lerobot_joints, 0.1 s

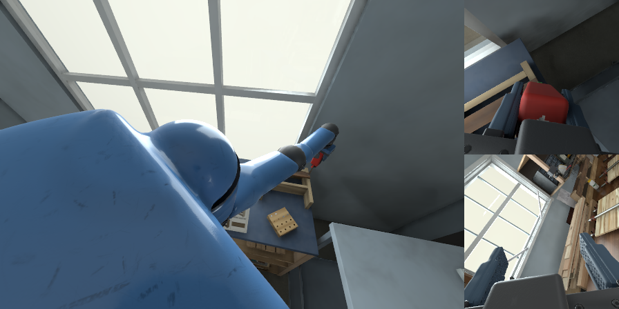R joints 72 60 125 -24 -96 41, 162 -764 1669, -9 -100 -1, -72 7 -69, 94. L joints 13 63 26 2 -69 -3, 795 368 1125, 35 5 -94, 17 -98 2, 46. Torso joints 835. Base. Head 62 46. Camera 61 67 1763, 33 61 -72, 88 -47 0
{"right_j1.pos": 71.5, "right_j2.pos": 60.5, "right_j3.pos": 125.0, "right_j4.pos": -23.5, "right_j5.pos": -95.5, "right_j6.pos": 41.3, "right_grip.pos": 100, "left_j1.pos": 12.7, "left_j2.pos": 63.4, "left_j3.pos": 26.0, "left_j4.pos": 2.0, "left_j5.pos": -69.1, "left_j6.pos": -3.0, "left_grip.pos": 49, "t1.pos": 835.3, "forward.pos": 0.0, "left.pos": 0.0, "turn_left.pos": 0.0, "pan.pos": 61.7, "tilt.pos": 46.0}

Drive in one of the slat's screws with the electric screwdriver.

{"right_j1.pos": 71.5, "right_j2.pos": 60.4, "right_j3.pos": 125.0, "right_j4.pos": -23.5, "right_j5.pos": -95.5, "right_j6.pos": 41.3, "right_grip.pos": 100, "left_j1.pos": 12.7, "left_j2.pos": 63.0, "left_j3.pos": 25.4, "left_j4.pos": 1.8, "left_j5.pos": -69.0, "left_j6.pos": -3.0, "left_grip.pos": 39, "t1.pos": 834.4, "forward.pos": -0.1, "left.pos": 0.0, "turn_left.pos": 0.0, "pan.pos": 61.7, "tilt.pos": 46.0}
